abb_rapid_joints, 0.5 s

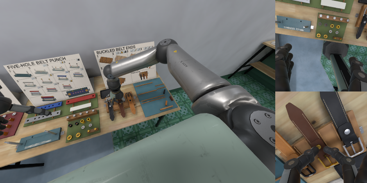R joints 89 12 -111 90 -67 -2 108, 509 -25 67, 2 2 -100, 52 85 3, 9, tips 0 -14 145, 23 101 130, 0 13 146, -23 102 129. L joints 153 60 -135 127 -84 29 -123, 400 339 347, 0 0 -100, 0 -100 0, 126, tips 0 76 145, 23 -74 147, 0 -74 147, -23 -74 147. Torso joints 785. Base. Head -22 54. Camera 123 -26 702, 54 -22 -81, -37 -93 0
T_ROB_R: MoveAbsJ [88.9,12.5,-111.0,89.7,-67.2,-1.9,108.5], vmax, fine, tool0;
T_ROB_R: g_MoveTo 8.9;
T_ROB_R: Set_thumb [0.0,-14.0,145.0];
T_ROB_R: Set_index [23.0,101.2,130.3];
T_ROB_R: Set_middle [0.0,12.6,146.5];
T_ROB_R: Set_ring [-23.0,102.0,129.4];
T_ROB_L: MoveAbsJ [153.2,60.4,-135.5,127.4,-84.1,29.0,-123.4], vmax, fine, tool0;
T_ROB_L: g_MoveTo 126.1;
T_ROB_L: Set_thumb [0.0,75.7,144.9];
T_ROB_L: Set_index [23.0,-74.0,146.6];
T_ROB_L: Set_middle [0.0,-74.0,146.6];
T_ROB_L: Set_ring [-23.0,-74.0,146.6];
Set_torso [784.7];
Set_base [0.0,0.0,0.0];
Set_head [-22.0,54.0];

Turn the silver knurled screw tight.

T_ROB_R: MoveAbsJ [93.7,6.2,-118.7,85.7,-60.7,7.0,48.9], vmax, fine, tool0;
T_ROB_R: g_MoveTo 9.7;
T_ROB_R: Set_thumb [0.0,-14.5,145.2];
T_ROB_R: Set_index [23.0,103.0,129.4];
T_ROB_R: Set_middle [0.0,13.0,146.6];
T_ROB_R: Set_ring [-23.0,102.5,128.9];
T_ROB_L: MoveAbsJ [153.1,60.4,-135.5,127.4,-84.0,28.9,-123.3], vmax, fine, tool0;
Set_base [0.1,-0.1,0.0];
Set_head [-21.8,54.1];
